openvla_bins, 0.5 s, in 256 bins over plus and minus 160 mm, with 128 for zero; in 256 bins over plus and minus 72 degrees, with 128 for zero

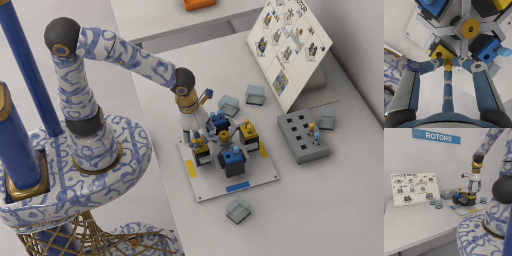R 23 35 1772, 20 63 75, 42 64 -65, 18, tips 0 -18 146, 14 8 146, -15 9 145. Base. Camera 2358, -11 -68 -73

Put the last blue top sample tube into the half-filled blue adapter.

126 117 115 128 128 128 44 128 127 129 131 130 128 128 128 129 128 128 128
